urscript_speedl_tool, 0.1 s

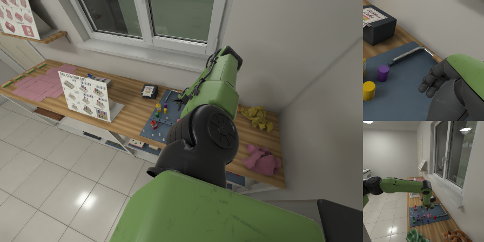R -22 681 591, -22 98 -1, -5 0 100, 52, tips 15 13 124, 23 80 126, 7 80 126, -10 41 66. Base. Head -72 56. Camera 1541, 0 83 56, 100 0 0

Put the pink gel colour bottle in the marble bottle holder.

speedl(in_tool([-0.071, -0.067, -0.031, -0.44, -0.21, 0.33]), a=5)
rq_move(117)
set_thumb([0.000, 0.000, 0.000])
set_index([0.000, 0.000, 0.000])
set_middle([0.000, 0.000, 0.000])
set_ring([0.000, 0.000, 0.000])
set_base([0.000, 0.000, 0.00])
set_head([0.00, 0.00])
